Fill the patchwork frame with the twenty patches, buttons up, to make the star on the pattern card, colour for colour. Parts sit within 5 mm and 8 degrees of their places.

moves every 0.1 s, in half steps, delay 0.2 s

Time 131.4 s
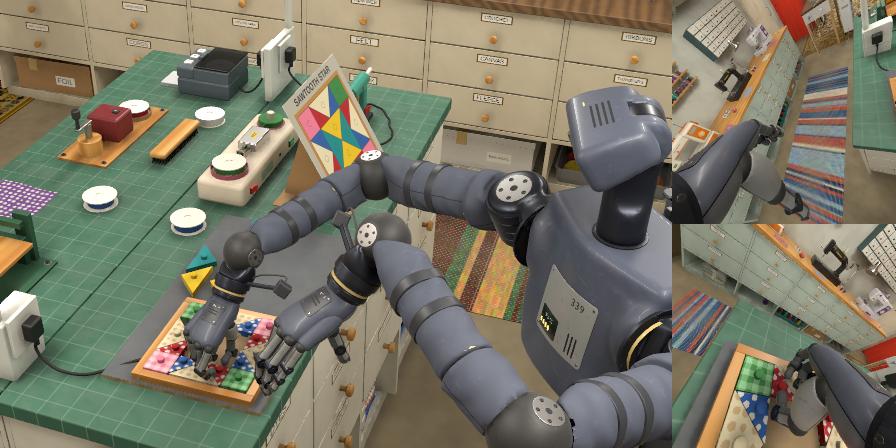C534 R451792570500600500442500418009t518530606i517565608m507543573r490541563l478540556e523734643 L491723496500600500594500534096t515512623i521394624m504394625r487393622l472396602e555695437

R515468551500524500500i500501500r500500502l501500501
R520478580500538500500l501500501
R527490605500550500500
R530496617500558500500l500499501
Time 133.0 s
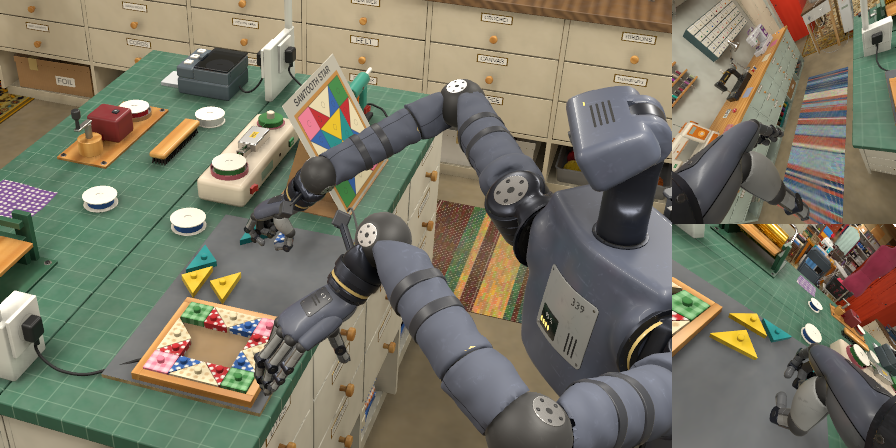C534 R472785660500600499416500554012t518528606i517566608m507543574r490541566l478539559e567708668 L491723496500600500594500534096t515512623i521394624m504394625r487393622l472396602e555695437

R523516590503546500500
R515522564503532500500
R508518536500518500500
R505508514
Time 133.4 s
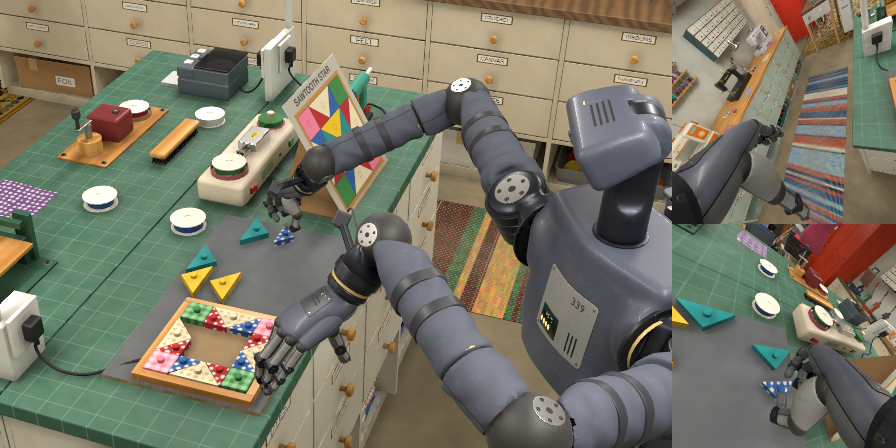C534 R477788680500600500438500579012t518528606i517566608m507543574r490541566l478539559e567708668 L491723496500600500594500534096t515512623i521394624m504394625r487393622l472396602e555695437

hold
hold
hold
R500514500
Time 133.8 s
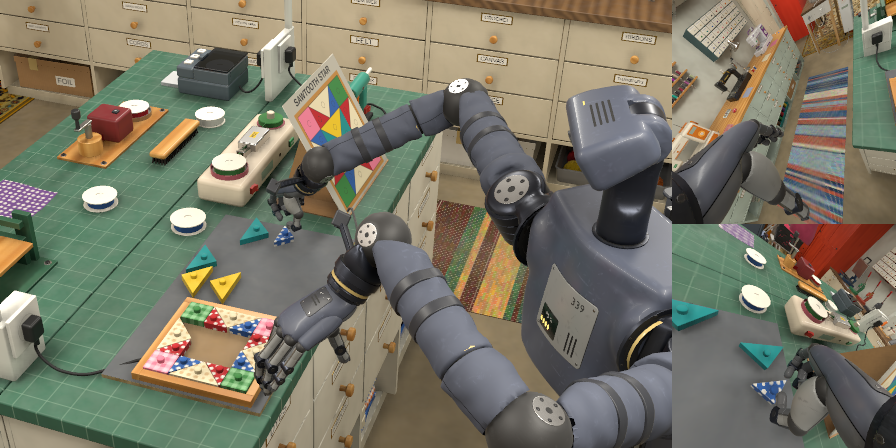C534 R478789682500600500441500581012t518528606i517566608m507543574r490541566l478539559e567708668 L491723496500600500594500534096t515512623i521394624m504394625r487393622l472396602e555695437

R501528498
R501530498
R501524498t500504500i501495500
R500516500t500505500
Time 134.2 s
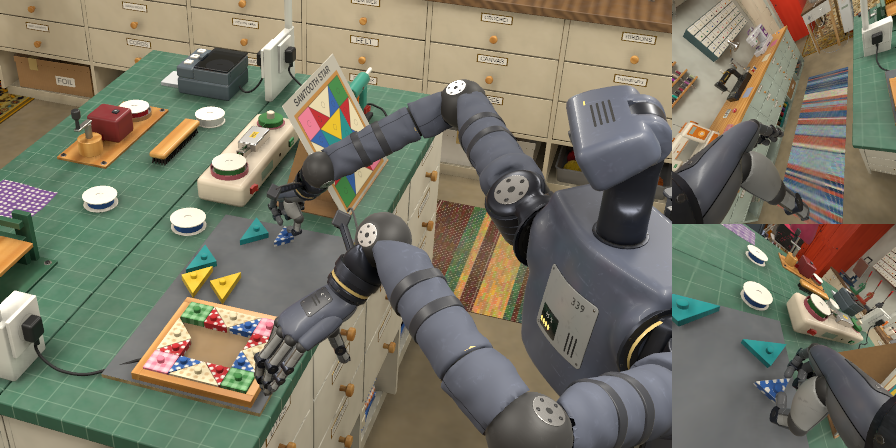C534 R478794681500600500440500580012t518528606i517566608m507543574r490541566l478539559e565709668 L491723496500600500594500534096t515512623i521394624m504394625r487393622l472396602e555695437

R500508500i501495500
Ri500495500
Ri500495500
Rt499496500i500495500
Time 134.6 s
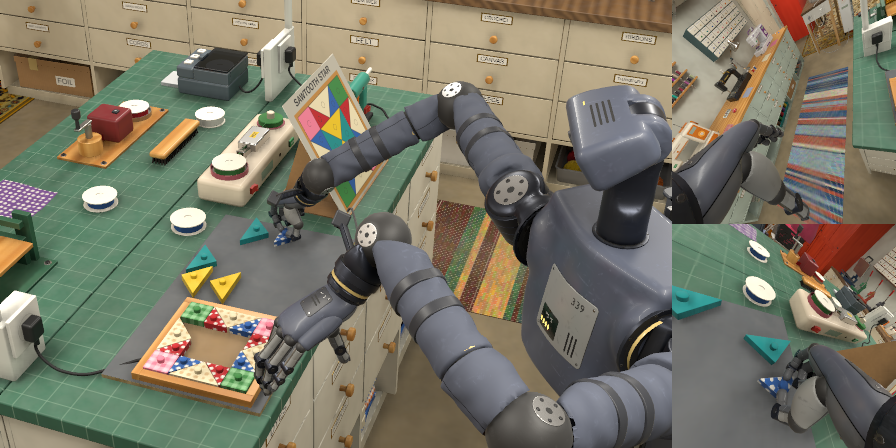C534 R478796681500600500441500580004t518532606i518560608m507543574r490541566l478539559e564710668 L491723496500600500594500534096t515512623i521394624m504394625r487393622l472396602e555695437

Rt500500499i500498499
Rt500505498i501496497m500500498r500500498l501501498
Rt501510496i501494496m500500497r500500497
R500496500i501494496m500500497l501501497
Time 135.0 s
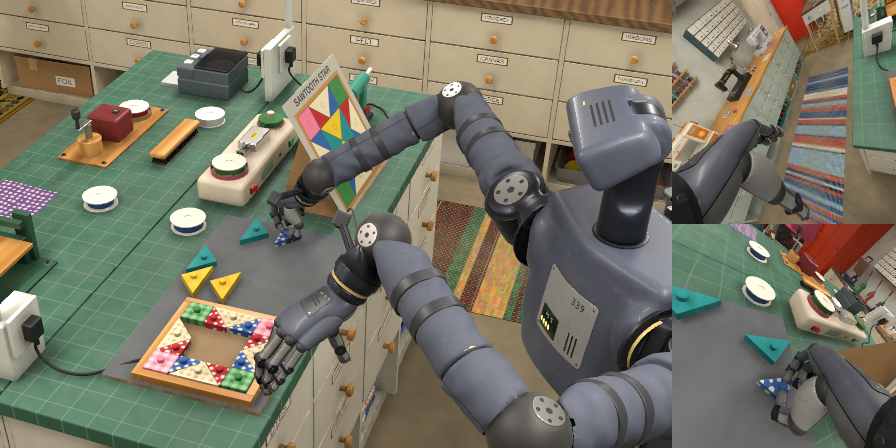C534 R478796681500600500441500580004t518531606i518557608m507543573r490541566l478539559e564710668 L491723496500600500594500534096t515512623i521394624m504394625r487393622l472396602e555695437

R500480500t501509496i502491496m500500497r500500497
R500462497m500500497r500500497l500500498
R492450484500496500500m500500497l500500498
R483450465501490498500m500500497r500500497l500500498
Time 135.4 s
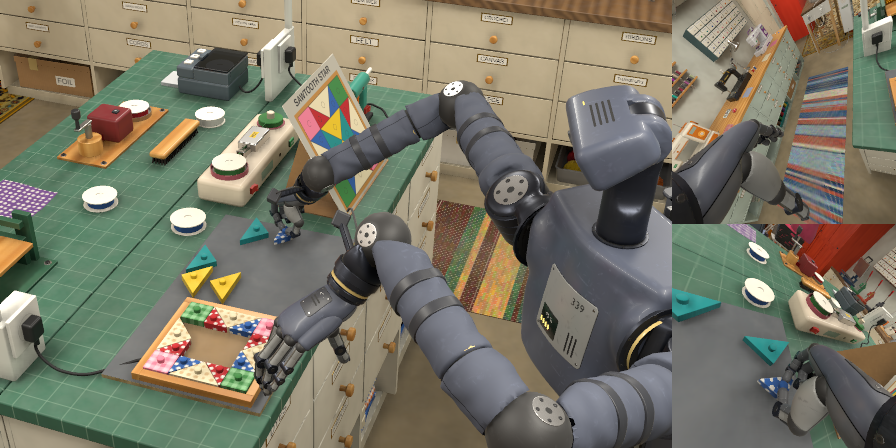C534 R477792681500600500440500580002t518534606i519558608m507543569r490541562l479540556e566709668 L491723496500600500594500534096t515512623i521394624m504394625r487393622l472396602e555695437

R468464436501482498500
R453480413500476500500m500500497r500501497l500501498
R442492394500470500500
R438496386500468500500
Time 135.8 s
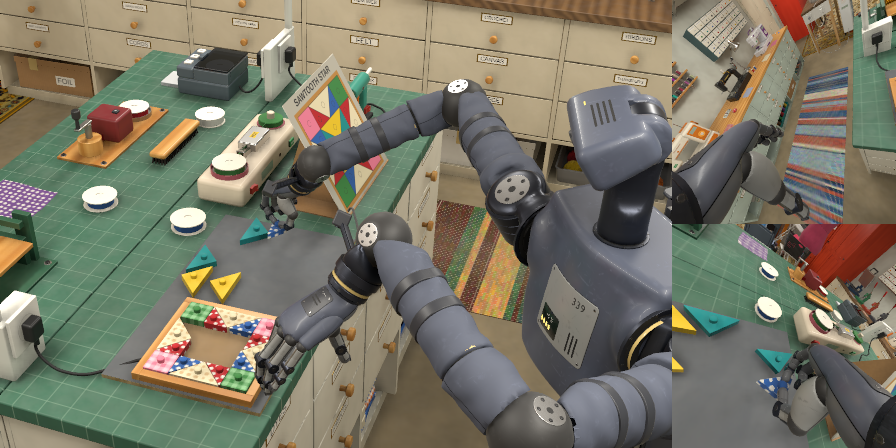C534 R471784669500600500431500573002t518534606i519558608m507543566r490541559l479540554e564710668 L491723496500600500594500534096t515512623i521394624m504394625r487393622l472396602e555695437

R438498382500466500500m500501498r500501498l500501498
R438498382500466500500
R438500382499466502500
R438500382499466502500
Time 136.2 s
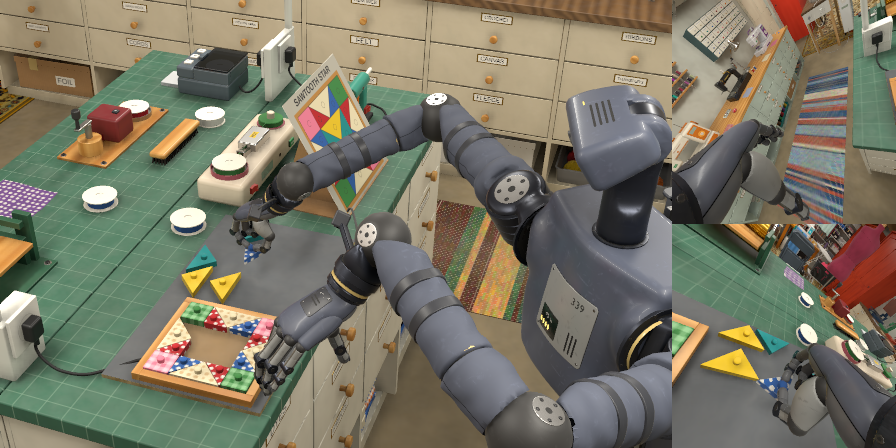C534 R458784644500600501416500554002t518534606i519558608m507544563r490542557l478542551e551717664 L491723496500600500594500534096t515512623i521394624m504394625r487393622l472396602e555695437

R438502382500466500500
R437502383500468500500e427536453
R442506390499470502500e430528450
R448510402499472502500e437520451
